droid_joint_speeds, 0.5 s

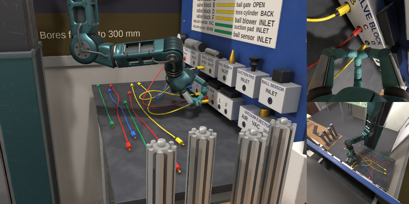R joints 23 -6 103 38 -93 29, 455 -48 48, 67 -2 -74, 34 -88 34, 0, tips 0 -9 137, 6 3 135, -8 5 138. Torso joints 752. Base. Camera 55 -895 375, 25 91 -34, 97 -26 1

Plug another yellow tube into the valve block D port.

[0.02, 0.00, -0.08, 0.03, 0.13, -0.12, 0.99, 0.000, 0.000, 0.000, 0.000, 0.000, 0.000, 0.000, 0.000, 0.000, 0.000, 0.000, 0.000, 0.000]
